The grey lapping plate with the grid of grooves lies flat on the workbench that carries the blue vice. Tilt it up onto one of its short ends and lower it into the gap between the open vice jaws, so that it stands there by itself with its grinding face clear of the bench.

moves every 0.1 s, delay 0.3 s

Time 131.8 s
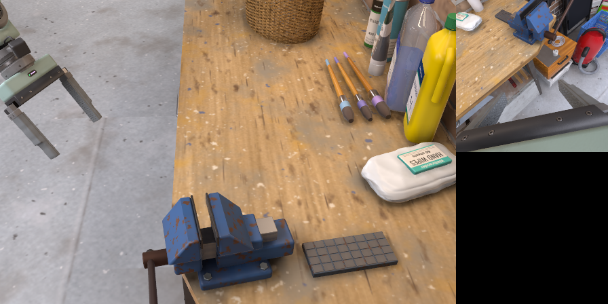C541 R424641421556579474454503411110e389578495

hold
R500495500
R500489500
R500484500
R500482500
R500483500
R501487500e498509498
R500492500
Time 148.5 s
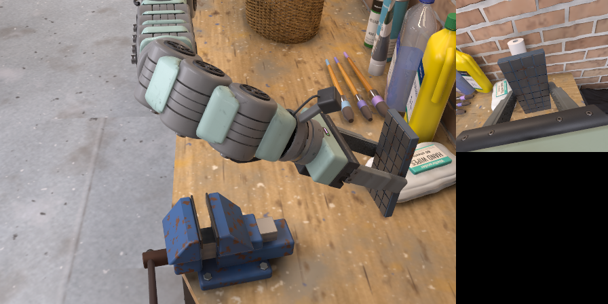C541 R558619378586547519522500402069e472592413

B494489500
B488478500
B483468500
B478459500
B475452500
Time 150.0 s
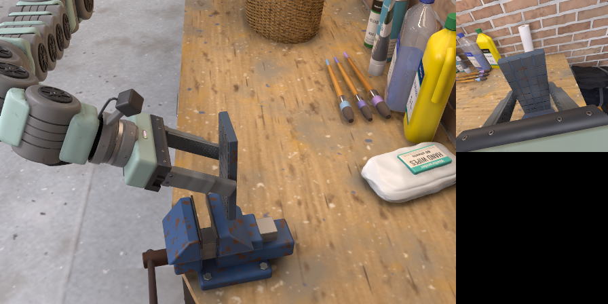C541 R494619376586547519522500402069e411592411

hold
hold
hold
hold
hold
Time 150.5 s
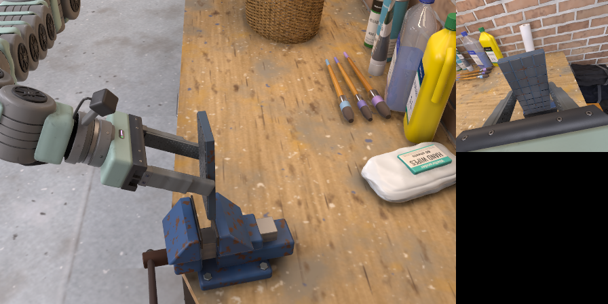C541 R489619376586547519522500402069e403592411

R497502498
R495506496500500499500
R495511496
R496516497500500499500
R498520499
R499522500
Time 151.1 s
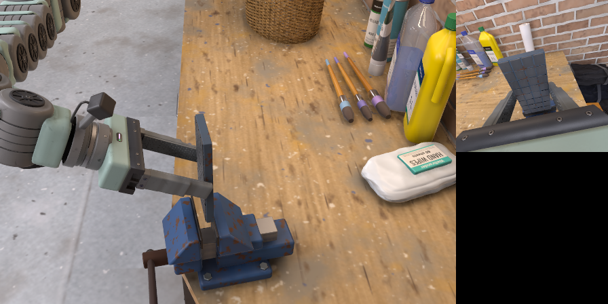C541 R488620375586547519522500402069e403593411

R500520500
R500518499
R500515500
R500512500
R500508500
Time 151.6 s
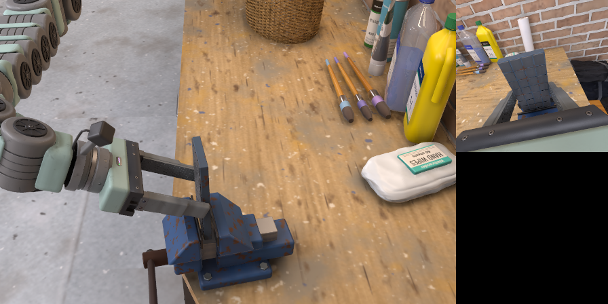C541 R487631375587546519522500402069e402601411

R500505499
R500504499
R500503500
hold
hold
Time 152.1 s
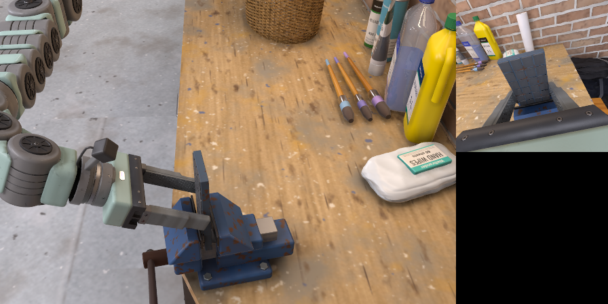C541 R487637375587546519522500402069e403606411

R500500500
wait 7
R500500500500500500521
hold
hold
hold
hold
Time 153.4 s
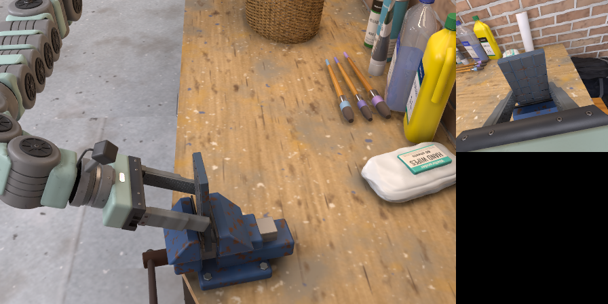C541 R487637375587546519522500402069e403606411

hold
R500499500500500500520
R499494500
R497487499
R494478498
